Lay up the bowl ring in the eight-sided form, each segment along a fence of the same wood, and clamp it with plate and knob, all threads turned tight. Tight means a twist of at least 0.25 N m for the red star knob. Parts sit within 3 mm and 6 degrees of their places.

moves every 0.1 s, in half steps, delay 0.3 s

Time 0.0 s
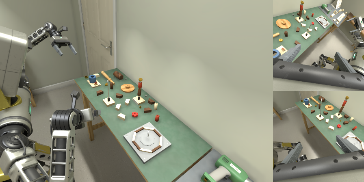C537 R454632378504565576597479513110e450653292 L399614495562560450458472414110e309621501

hold
R500496500 L500496500
R500486500e500486500 L500486500e500486500
R500474500e499472499 L500474500e500474500
R500462500e501462501 L500462500e500462500
R500452500e506456505 L500452500e500452497
R500452500e504456504 L500452500e500452497
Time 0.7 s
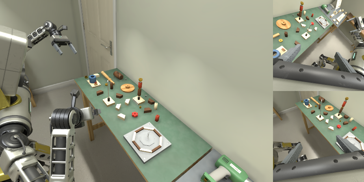C537 R454629378504565576597479513110e450652292 L399612495562560450458472414110e309620501

R500458500e501460501 L500458500e500458500
R500462500e499460499 L500462500e500462500
R500464500e499462499 L500464500e500464500
R500464500e500464500 L500464500e500464500
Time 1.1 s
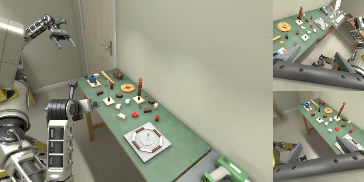C537 R454619378504565576597479513110e451643292 L399602495562560450458472414110e309610500

R500464500e500464500 L500464500e500464500
R500464500e500464500 L500464500e500464500
R500464500e500464500 L500464500e500464500
R500464500e500464500 L500464500e500466500
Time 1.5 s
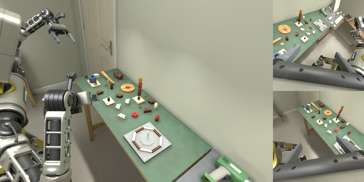C537 R454611378504565576597479513110e451634292 L399594495562560450458472414110e309601500

R500466500e499466499 L500468500e500468500
R500466500e500466500 L500468500e500466500
R500468500e500468500 L500466500e500466500
R500472500e497470497 L500470500e500472503
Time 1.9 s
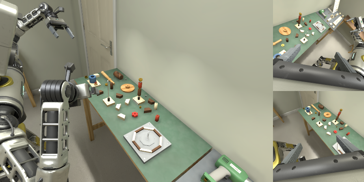C537 R454603378504565576597479513110e451626292 L399586495562560450458472414110e309593500

R500482500e493476493 L500482500e499482504
hold
hold
hold
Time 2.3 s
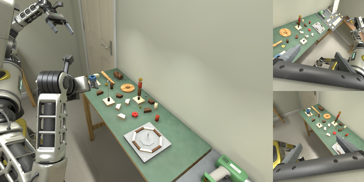C537 R454596378504565576597479513110e451619292 L399579495562560450458472414110e309586500

hold
hold
B500500498
B500500492
B500500482
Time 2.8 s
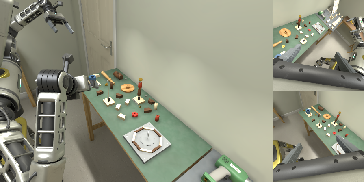C537 R454596378504565576597479513110e450618291 L399579495562560450458472414110e309585501

B500500471
L501500499 B500500460
B500500451
R500500497 L501500499 B500500443
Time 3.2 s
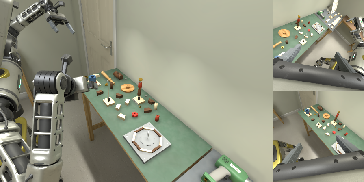C537 R454596375506565576597479510110e448618289 L402579494561560448455472415110e312585502

B500500436
L501498499 B500500431
B500500427
B500500424
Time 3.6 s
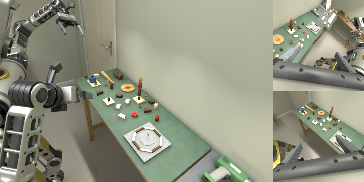C537 R452596361517565574598479496110e433618277 L418579486553560440444472422110e330585507

L500500500 B500500423
B500500424
B500500426
L500500500 B500500429
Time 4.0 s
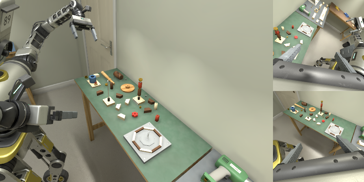C537 R445596339534565568594479474110e407618262 L440579469538560429428472437110e359585509

B500500434
B500500441
B500500449
B500500458
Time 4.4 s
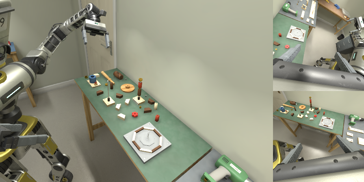C537 R433596320548565559586479453110e378618253 L458579448520560423415472455110e388585506

L500500503 B500500467
R501500501 B500500477
B500500488
R501500501 L499500501 B502500500
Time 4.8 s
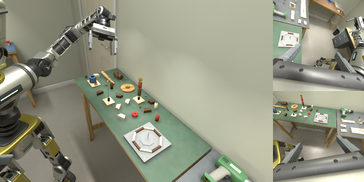C537 R422596309557565550577479440110e357618251 L467579430508560420409472470110e408585499

B508500512
R501500501 L501500501 B517500524
L504502501 B526501536
R506502500 B534502547
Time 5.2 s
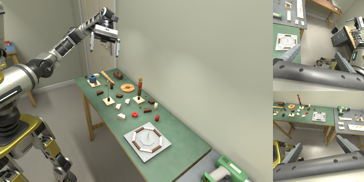C537 R419596306559565548574479437110e353618251 L469579426504560420408472474110e413585496

L501500501 B540502557
R503500503 L500500503 B545502564
B549503569
B551504573
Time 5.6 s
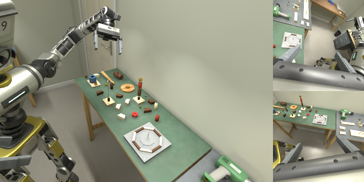C537 R437596310554565554581479445110e377618249 L474579435513560421411472464110e410586499

B552504575
B551504574
B549503570
B546503565
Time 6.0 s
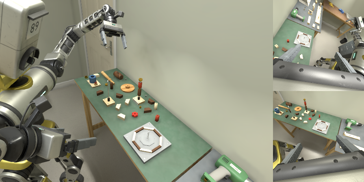C537 R471596324541565564591479463110e425617251 L481579453529560426421472446110e405586502

B541502558
B534502549
B527501539
R497498497 L499498499 B519500528
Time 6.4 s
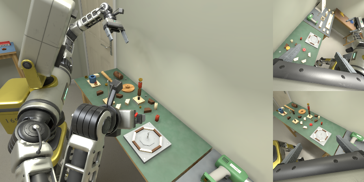C537 R503596345526565571596479484110e473617264 L484579474545560434434472430110e399586505

B510500515
R498500496 L501498496
hold
L499500499
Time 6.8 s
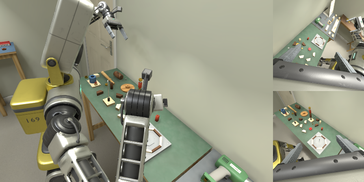C537 R518596360517565574598479496110e499617276 L484579486553560440444471422110e395586506

hold
hold
hold
hold
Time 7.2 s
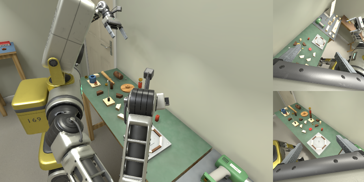C537 R519596361517565574598479497110e500618276 L483579486553560440444472422110e395585506

R530516495497512503460 L487528520503492500460
R561534491496522507460 L474556539506486500460
R573542492495528509460 L469568548506484500460e530648520
R579546489495532509476 L466572553507482501476e544648508
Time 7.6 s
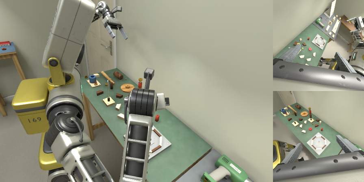C537 R520597360517565574598479496110e500618276 L483579486554560441445472421108e395585506

R584548486495534509500 L461578556506480503500e535630492
R586550484496534510500 L454580558507478504500e504602479
R587552483496534510500 L451580561509478503500e472576471
R587552483496534510500 L450578563509478503500e456558467
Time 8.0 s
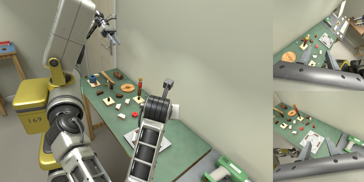C537 R537606358528569566596485475046e499619276 L476594497561562451456476414046e400614510

R587552483498536511500 L448578561507480504500e448548465
R587550483499536510500 L447578560507480504500e442536462
R586550484499534510500 L448576558509478505500e439528460
R582548486500534511500 L450576560509478505500e436518457
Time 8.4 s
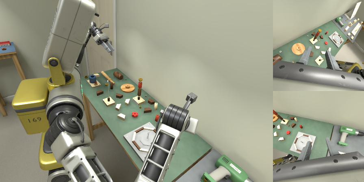C537 R556618355538574555587492451046e501621278 L465612511568565465471480406046e397633504

R568540489500528508500 L450578560507480504500e433508457
R549530494500522506500 L450578560507480504500e441506458
R527516498500514503500 L451578558507478504500e460514460
R511506500 L451578558507478504500
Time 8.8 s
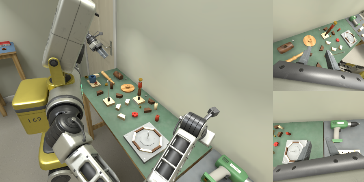C537 R574629351544578544572499431046e506625284 L454629524570569480488485402046e384640494

L452580557506478505500
L452582557506478505500
L454582558506478505500
L454582555506478505500
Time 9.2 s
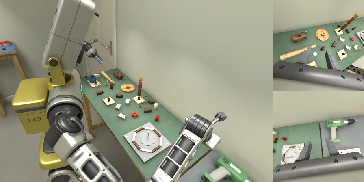C537 R580632351546579541566500425046e508626287 L443647537570571495504490401046e375643486

L454582555506478505500
L455582554506480505500
L459580549506480505500
L465578544504480507500
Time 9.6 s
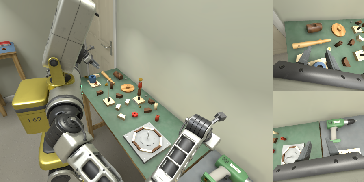C537 R580632351546579541566500425046e508626287 L432665550567574510521494402046e373648480

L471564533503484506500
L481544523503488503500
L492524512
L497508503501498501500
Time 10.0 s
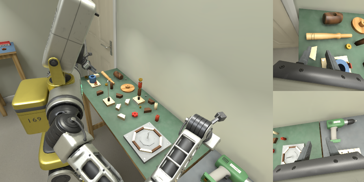C537 R580632351546579541566500425046e508626287 L423683560561576522535499406046e374650478

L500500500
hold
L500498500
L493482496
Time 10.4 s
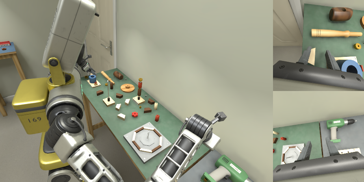C537 R580632351546579541566500425046e508626287 L422687562559577525539500408046e375652478

L483460492
L477450489
L476450491e487492496
L486468495
L496490499
